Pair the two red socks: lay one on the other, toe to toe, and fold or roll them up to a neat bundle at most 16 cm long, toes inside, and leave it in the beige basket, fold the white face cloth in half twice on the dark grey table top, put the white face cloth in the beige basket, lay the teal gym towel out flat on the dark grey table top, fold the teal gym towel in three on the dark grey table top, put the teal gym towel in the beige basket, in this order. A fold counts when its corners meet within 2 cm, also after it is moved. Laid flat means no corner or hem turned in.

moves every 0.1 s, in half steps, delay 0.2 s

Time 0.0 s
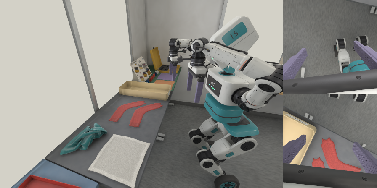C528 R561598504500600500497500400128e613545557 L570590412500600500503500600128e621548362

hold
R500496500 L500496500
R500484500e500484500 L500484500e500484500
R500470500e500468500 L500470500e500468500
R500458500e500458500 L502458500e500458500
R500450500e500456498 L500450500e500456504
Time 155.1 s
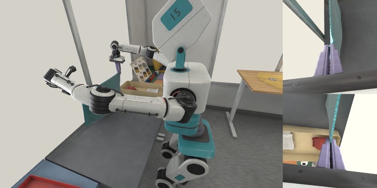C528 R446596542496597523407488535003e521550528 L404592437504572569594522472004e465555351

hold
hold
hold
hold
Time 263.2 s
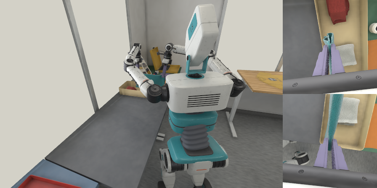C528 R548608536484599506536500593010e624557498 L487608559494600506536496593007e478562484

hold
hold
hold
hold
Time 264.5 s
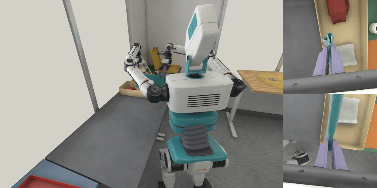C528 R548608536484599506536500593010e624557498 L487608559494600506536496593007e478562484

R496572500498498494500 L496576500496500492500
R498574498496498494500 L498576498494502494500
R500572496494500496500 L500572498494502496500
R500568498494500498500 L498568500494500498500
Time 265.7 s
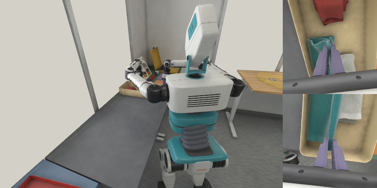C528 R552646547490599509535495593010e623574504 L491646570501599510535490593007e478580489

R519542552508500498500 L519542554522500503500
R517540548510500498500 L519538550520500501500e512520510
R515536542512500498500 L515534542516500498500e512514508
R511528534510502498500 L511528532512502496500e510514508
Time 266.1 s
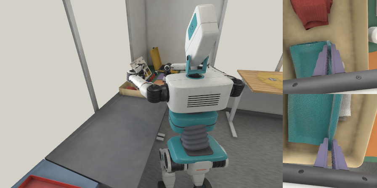C528 R556656558492599515535489593010e622580504 L495656581499597524535477591007e480585491

R507514520506502498500 L504516518508502496500e500514502
R504504506 L500506508504500498500
hold
hold
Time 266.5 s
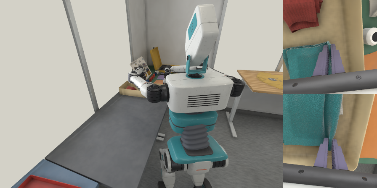C528 R558660564493598520536483592010e621584504 L497660587502595531535470589007e483588492

hold
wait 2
R502500506500500500510 L500500506500500500510
R504500510500500500526 L502500510500500500528
R504500510 L504500512
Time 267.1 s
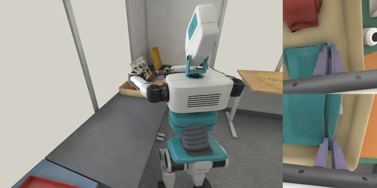C528 R558660564493598520536483592010e621583505 L497660587502595531535470589007e483589492

R504498510500500498521 L502498512502500502530
R500494506 L502494508
R500488502 L502488502
R502470496 L502470494
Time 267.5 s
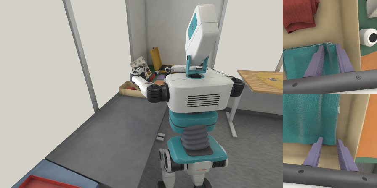C528 R559660566494598520536483592038e620584504 L498660589502595531535470589038e486589494

R504450490 L500450484
R504434486 L497436478
R504430482500500500503 L497432476500500498503
R501428480498500500500 L495430476498500500500
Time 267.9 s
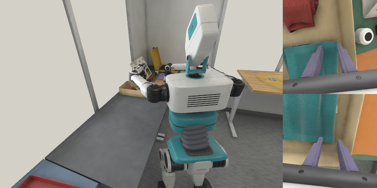C528 R559654566494598521536483592038e621580504 L498654588501595532535470589037e483586493

R499428476496500500515 L487428474496500502515e488458488
R491426464490500500500 L473426473494498504500e492456488
R485430454484498500507 L461428473490498506507e502462492
R481442456484498502500 L461440477490500504500
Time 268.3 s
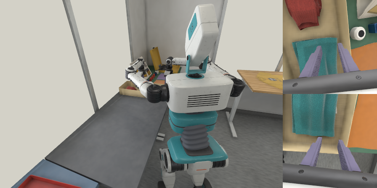C528 R560638561494598520536484592053e624571503 L497638582501595531535471589053e478578489

R485458468486500502500 L472454483492500504500
R494476482492500500500 L482476490
hold
hold
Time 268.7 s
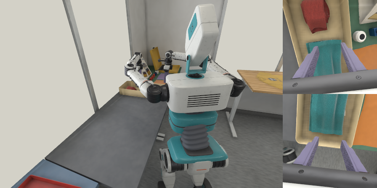C528 R556625553492599509535494593060e621566501 L489625577497597525536478591060e478571487

hold
hold
hold
hold
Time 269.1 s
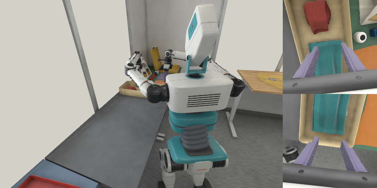C528 R556624552492599508535495594060e620566501 L488624577497597525536478591060e479571487

hold
hold
hold
hold
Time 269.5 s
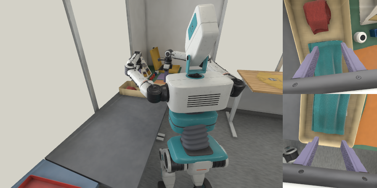C528 R556624552492599508535495594060e620566501 L488624577496597525536478591060e479571487

hold
hold
hold
hold
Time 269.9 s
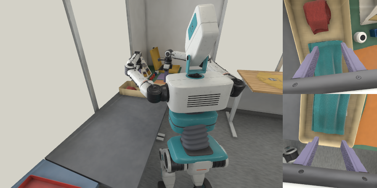C528 R556624552492599508535495594060e620566501 L488624577496597525536478591060e479571487

done
